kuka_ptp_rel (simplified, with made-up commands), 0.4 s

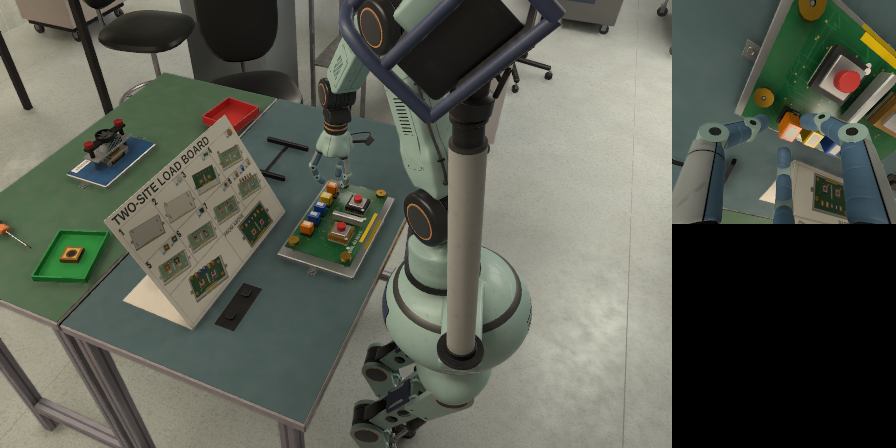R joints 46 15 125 14 37 -136, 257 -267 84, 2 5 -100, 19 98 5, 42, tips 0 -27 146, 25 15 146, -27 15 146. Torso joints 275. Base. Camera 11 847 987, 15 -71 -68, -98 -22 1

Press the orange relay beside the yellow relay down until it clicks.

PTP_REL {A1 -2.04, A2 -2.04, A3 1.24, A4 -3.47, A5 -1.01, A6 4.88}
GRIP(39.7)
